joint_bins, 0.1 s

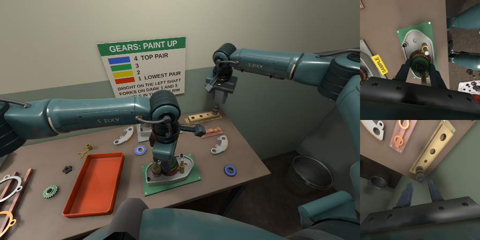R joints 93 45 -100 76 -100 79 -104, 585 -333 109, 17 -16 -97, 68 73 0, 39. L joints 86 6 -94 99 -95 86 -23, 361 -59 84, 0 0 -100, -90 44 0, 46. Torso joints 353. Base. Camera 109 -23 497, 70 -20 -69, -27 -96 0

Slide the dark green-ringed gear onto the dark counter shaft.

128 128 128 128 128 128 128 91 127 128 127 128 127 127 128 84 128 128 128 128
